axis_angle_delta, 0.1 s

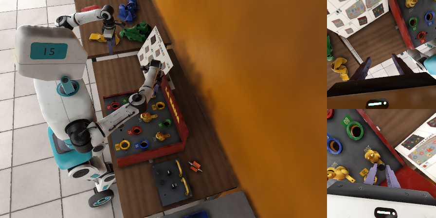R 554 64 145, 1 1 -100, 86 50 1, 32. L 400 370 328, 0 0 -100, -50 -87 0, 80. Base. Camera 103 -796 1400, 30 47 -83, 89 -45 6

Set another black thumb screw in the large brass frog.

right position: 0.0 0.0 0.0; rotation: -0.02 -0.01 1.00 26.5
left position: 0.0 0.0 0.0
base: 0.0 0.0 0.0
